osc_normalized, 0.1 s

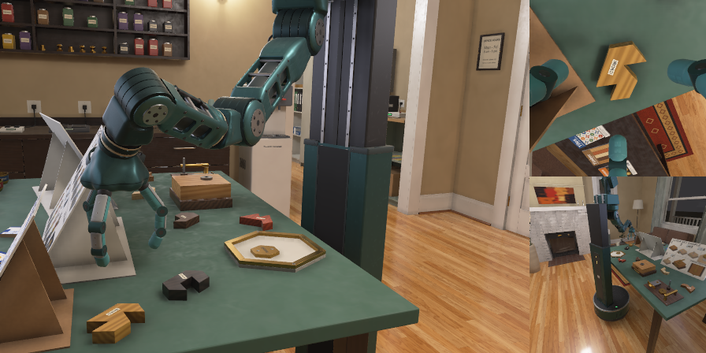R 594 154 131, 0 0 -100, -26 97 0, 92, tips 0 -54 153, 47 27 152, -47 27 153. Base. Camera 851 826 386, -62 -76 -20, -78 63 3

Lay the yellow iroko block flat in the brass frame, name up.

[0.000, 0.000, -0.052, 0.000, 0.000, 0.000, -0.25, 0.000, 0.000, 0.000, 0.000, 0.000, 0.000, 0.000, 0.000, 0.000, 0.000, 0.000, 0.000]
